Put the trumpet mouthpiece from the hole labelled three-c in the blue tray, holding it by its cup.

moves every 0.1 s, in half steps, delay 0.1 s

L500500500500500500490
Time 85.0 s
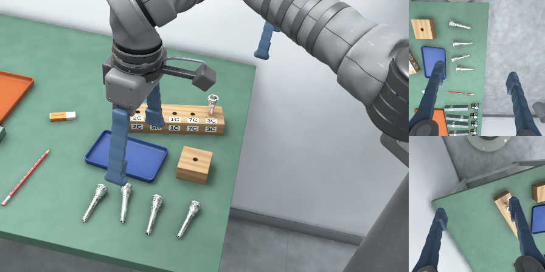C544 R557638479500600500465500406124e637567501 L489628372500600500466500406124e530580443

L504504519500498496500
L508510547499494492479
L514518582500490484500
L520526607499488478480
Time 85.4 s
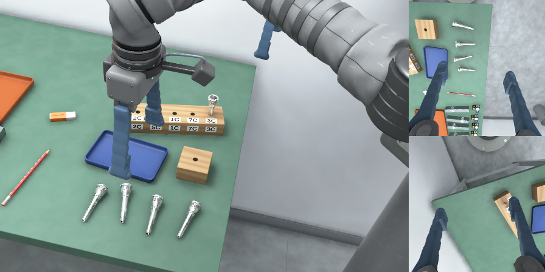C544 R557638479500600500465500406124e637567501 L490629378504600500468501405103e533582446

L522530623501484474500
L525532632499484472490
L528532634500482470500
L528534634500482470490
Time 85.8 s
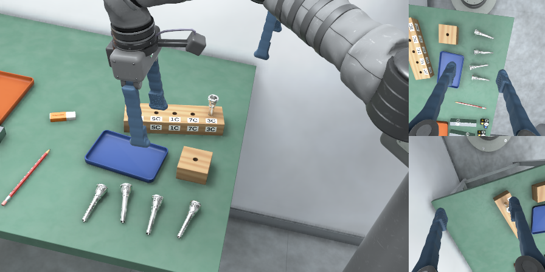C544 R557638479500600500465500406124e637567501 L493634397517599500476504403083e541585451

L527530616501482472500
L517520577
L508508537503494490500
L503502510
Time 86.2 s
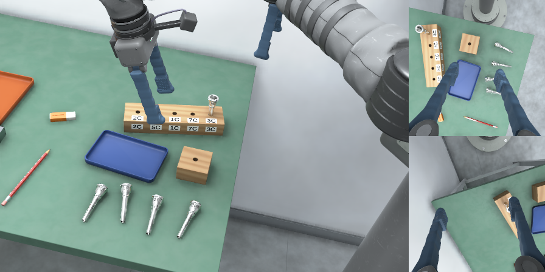C544 R557638479500600500465500406124e637567501 L497638415531595502486507401073e548586455

hold
hold
R498500504 L502502504500498498493
R487500521 L505506525499494492500e502480500
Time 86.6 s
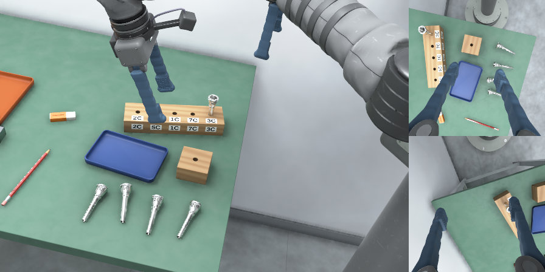C544 R557638479500600500465500406124e637567501 L497639415532595503486508401073e548586455

R477500544 L512512550500490482486e502462498
R464500566 L517520575499484474500e499448494
R459500578 L522524587500480468480e489448489
R459500574 L525526592500476464500e480450484
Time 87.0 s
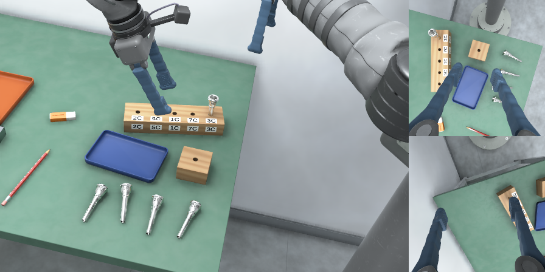C544 R552638488500600499465499406124e634570500 L500642425544590506495508400051e548579454

R467500560 L527526592501476462500e468456478
R475500543 L530528588501474460500e461462473
R483500528 L529528582501476460500e453472468
L529528574501474460500e450482466
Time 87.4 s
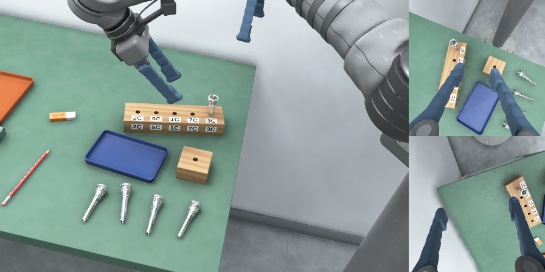C544 R547638496500600499465499406124e631573498 L504646438560579512510508401051e544574451

L528526568501474460500e449494468
L529526560501474462500e453508470
L528526554502476464500
R500500502 L529528546502480470500
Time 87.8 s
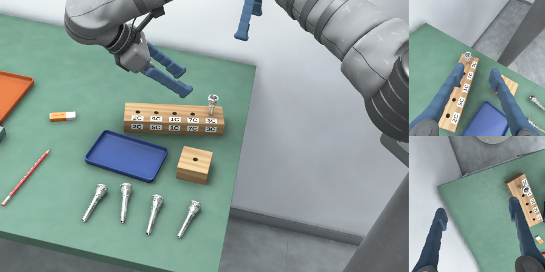C544 R547638497500600500465500406124e630573497 L509651451576562523527503404051e534573445

L530530540501484476500
L532532534e500524504
L531534526e511520511
L522526517
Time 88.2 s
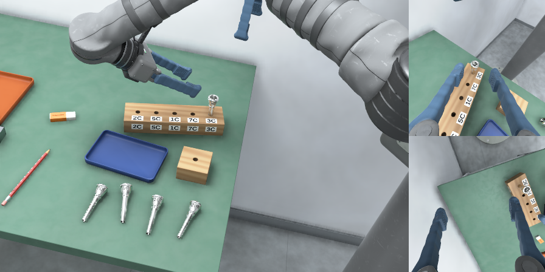C544 R547638498500600500465500406124e630573497 L514656457580553528533500406051e533577445

hold
L504504502
hold
hold
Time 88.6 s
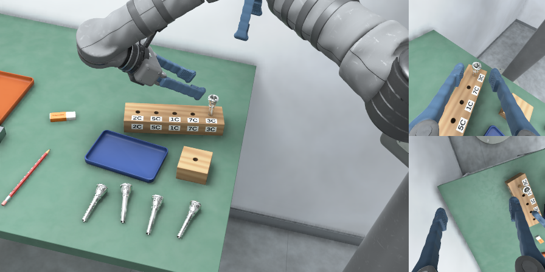C544 R547638498500600500465500406124e630573497 L516658458580553528533500406051e534578446

hold
L514514504
L529528508
L541542511
L545546513
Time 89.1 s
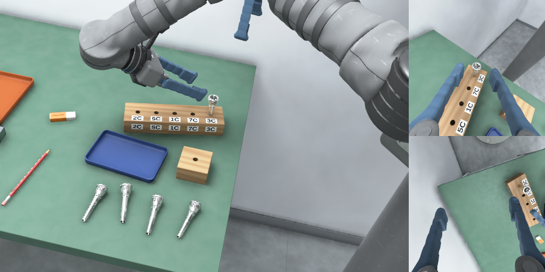C544 R547638498500600500465500406124e630573497 L519661459580553528533500406051e537581448

L541544513
L537540512500500500490
L529532511
L523526509
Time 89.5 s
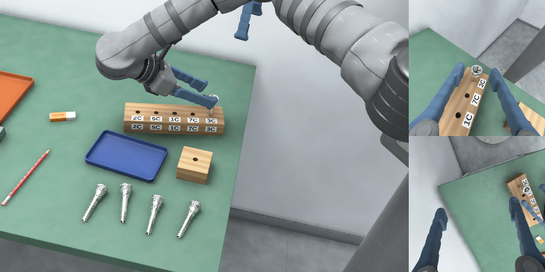C544 R547638498500600500465500406124e630573497 L524667460580553528533500406051e541586451

L515516506
hold
L502502500
L500500500500500500460
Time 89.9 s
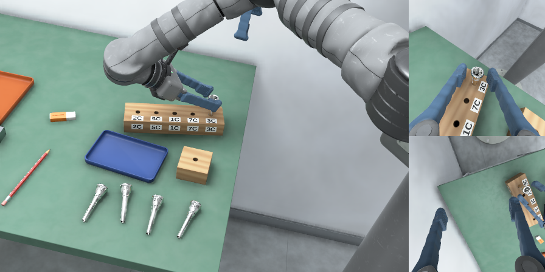C544 R547638498500600500465500406124e630573497 L528670462580553528533500406041e544589453

L500500500500500500460
L500500500500500500474
hold
hold
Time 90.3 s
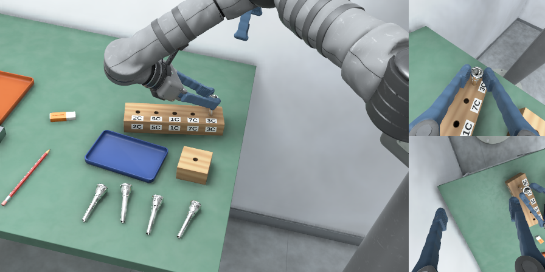C544 R547638498500600500465500406124e630573497 L528670462580553528533500406025e544589453

hold
L500486500
L500472500
L500448500
L498434498
L489438491501504508500
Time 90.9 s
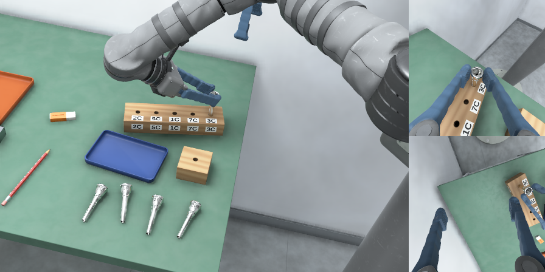C544 R547638498500600500465500406124e630573497 L528667462580553528534500406025e544585453

L478454481502510516500
L465474472503514529500e516466504
L454486462504518537500
L447496457505520541500
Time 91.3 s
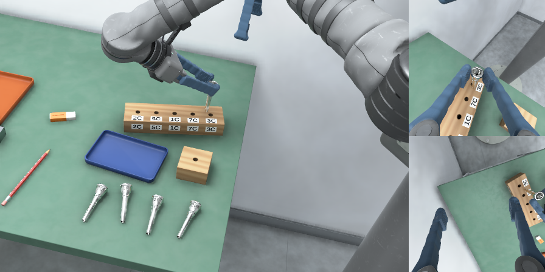C544 R547638498500600500465500406124e630573497 L524658458575561525528505404025e547576453

L443502453505522543500
L441508451503522543500
L440510449503520543500
L440514449503520545500
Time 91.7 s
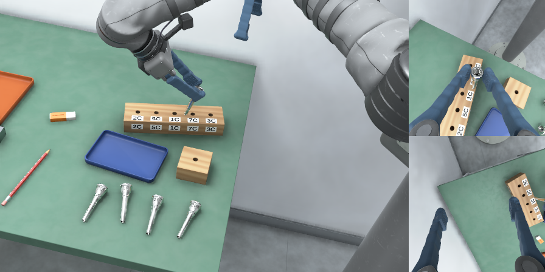C544 R547638498500600500465500406124e630573497 L514658450560577519514513402025e551577455

L438516448503520545500
L439520451503522545500e523526513
L439522451503522543500
L443524453505520543500
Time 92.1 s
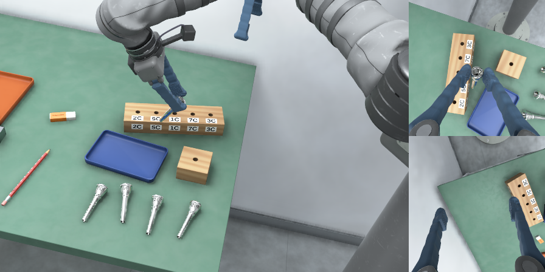C544 R547638498500600500465500406124e630573497 L504661442541590515499517401025e554581457

L445526453505520545500
L449528456503520545500
L450530460503520545500
L454534464503520545500
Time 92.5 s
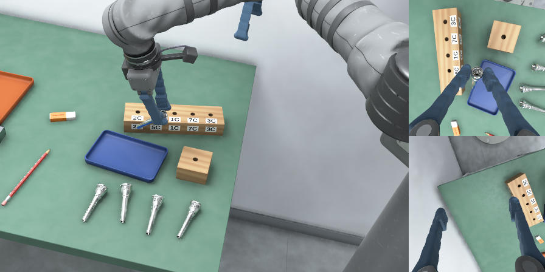C544 R547638498500600500465500406124e630573497 L496665435522597514485517403025e557586459

L458534465505520545500e531552508
L463536469505520545500e536554506
L467536472503520545500
L473538477503520543500
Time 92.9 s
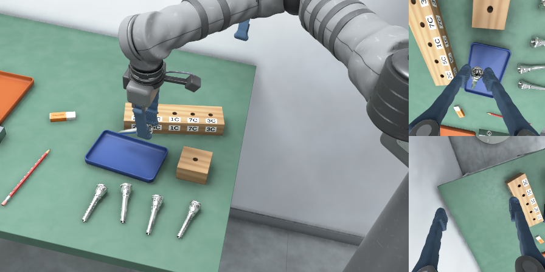C544 R547638498500600500465500406124e630573497 L488671429496599515468513406025e563597460

L478540481503520543500
L484538486503518539500e542558499
L489534491504516535500e530514504
L493528495504514531500e515478508
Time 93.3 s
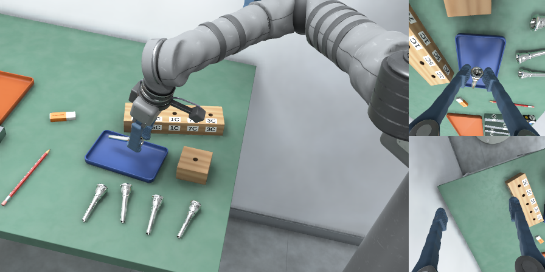C544 R547638498500600500465500406124e630573497 L484678426475595519455506411025e570606460

L496522496503510525500e505460507
L500514498500506514500e503468506
Le502482502
hold
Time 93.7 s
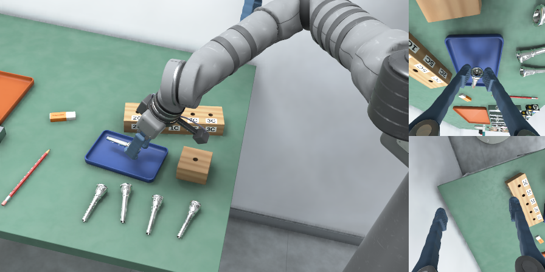C544 R547638498500600500465500406124e630573497 L484681425464591522450501413025e570602461

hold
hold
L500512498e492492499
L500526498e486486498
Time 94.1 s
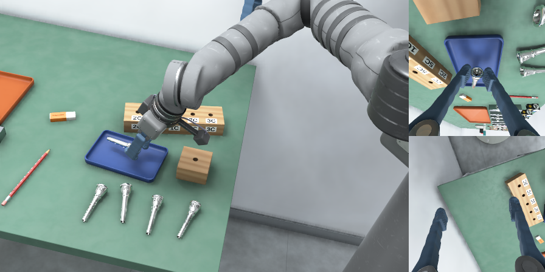C544 R547638498500600500465500406124e630573497 L484682425464591522449500414025e570601461

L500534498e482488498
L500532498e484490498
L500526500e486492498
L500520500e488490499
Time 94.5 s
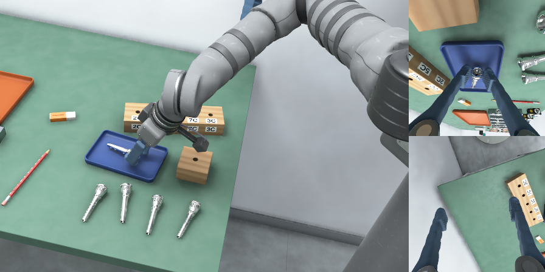C544 R547638498500600500465500406124e630573497 L484687425464591522450500414002e567599461

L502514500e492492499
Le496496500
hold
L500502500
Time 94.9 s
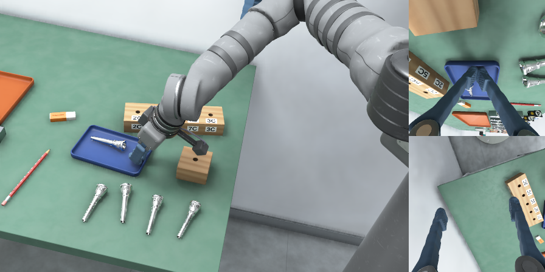C544 R547638498500600500465500406124e630573497 L484689425464591522450501414000e566598461

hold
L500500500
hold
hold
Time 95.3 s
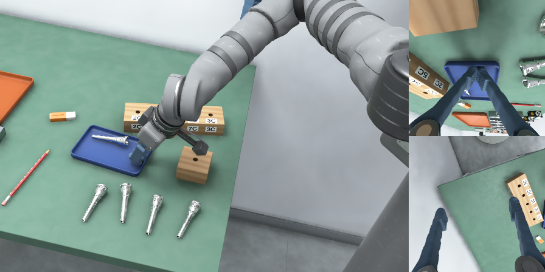C544 R547638498500600500465500406124e630573497 L484689425464591522450500414000e566598461

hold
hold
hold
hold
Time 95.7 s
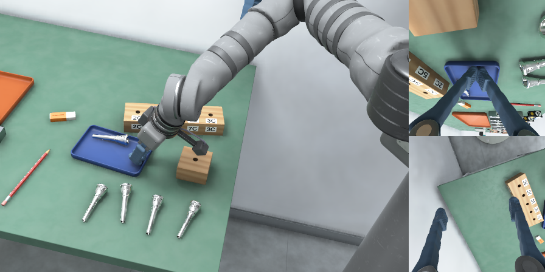C544 R547638498500600500465500406124e630573497 L484689425464591522450500414000e566598461

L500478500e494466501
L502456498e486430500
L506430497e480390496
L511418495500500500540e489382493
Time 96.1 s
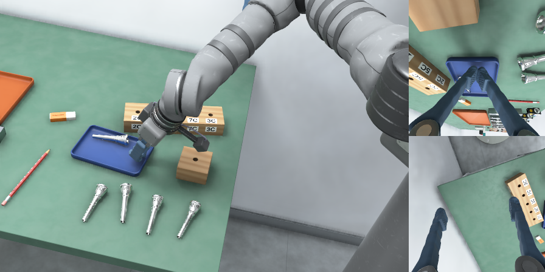C544 R547638498500600500465500406124e630573497 L484685424464591522450500414000e565594461

L515414492500500500540e501394492
L518418488500500500540e509412491
L520428488500500498540e509416489
L517440490e504418484
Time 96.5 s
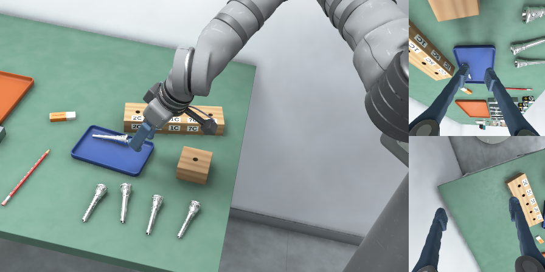C544 R547638498500600500465500406124e630573497 L487669423463590522450500414046e565573460

L513462493e500438486
Le499464490
hold
hold
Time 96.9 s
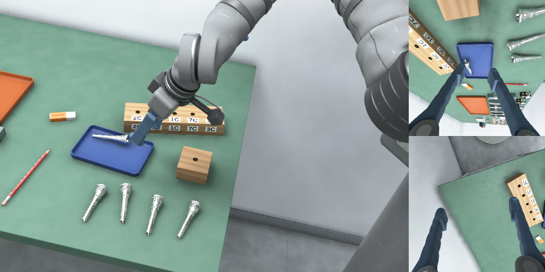C544 R547638498500600500465500406124e630573497 L488665422464591522450501414046e565565458

hold
hold
hold
hold
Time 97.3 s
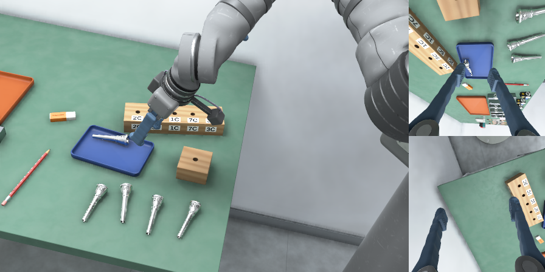C544 R547638498500600500465500406124e630573497 L489665422464591522450501414046e565565458

hold
hold
hold
hold
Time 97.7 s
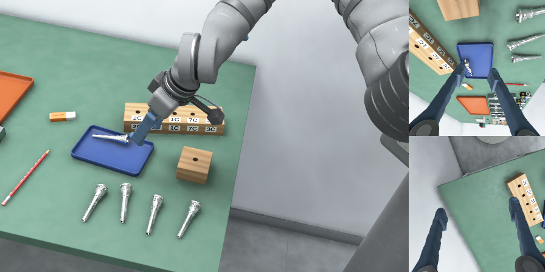C544 R547638498500600500465500406124e630573497 L489665422464591522450501414046e565565458

done
